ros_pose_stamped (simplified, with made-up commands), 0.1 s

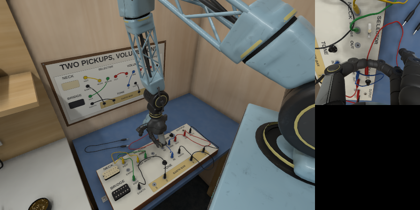R 500 -141 71, 0 0 -100, 93 -36 0, 0, tips 0 -12 157, 30 95 176, 0 8 159, -30 95 176. Base. Camera 182 341 724, 44 -68 -59, -84 -55 2
pose: {position: {x: 0.4997, y: -0.1407, z: 0.0711}, orientation: {x: -0.825, y: -0.566, z: -0.001, w: 0.002}}
gripper: {position: 0.0000}
thumb: {thumb_x: 0.0000, thumb_y: -0.0117, thumb_z: 0.1572}
index: {index_x: 0.0303, index_y: 0.0951, index_z: 0.1758}
middle: {middle_x: 0.0000, middle_y: 0.0077, middle_z: 0.1594}
ring: {ring_x: -0.0303, ring_y: 0.0953, ring_z: 0.1759}
base: {forward: 0.0000, left: 0.0000, turn_left: 0.000}

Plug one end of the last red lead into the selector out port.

pose: {position: {x: 0.5017, y: -0.1377, z: 0.0701}, orientation: {x: -0.825, y: -0.566, z: -0.001, w: 0.001}}
thumb: {thumb_x: 0.0000, thumb_y: -0.0053, thumb_z: 0.1533}
index: {index_x: 0.0303, index_y: 0.0955, index_z: 0.1755}
middle: {middle_x: 0.0000, middle_y: -0.0034, middle_z: 0.1520}
ring: {ring_x: -0.0303, ring_y: 0.0954, ring_z: 0.1758}
